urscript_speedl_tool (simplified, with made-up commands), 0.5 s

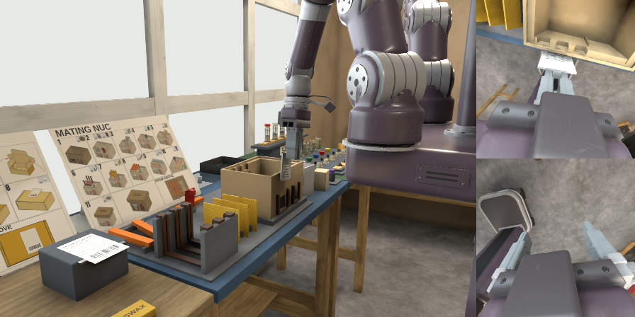R 580 235 1290, 0 100 0, 60 0 80, 94. L 146 201 962, -7 99 -13, 53 14 84, 13. Base. Camera 379, 0 21 98, 100 1 0

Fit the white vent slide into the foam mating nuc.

right: speedl(in_tool([-0.001, 0.000, 0.000, 0.00, 0.00, 0.00]), a=5)
right: rq_move(0)
left: speedl(in_tool([0.002, 0.002, 0.021, 0.00, 0.00, 0.00]), a=5)
left: rq_move(255)
set_base([0.000, 0.000, 0.000])
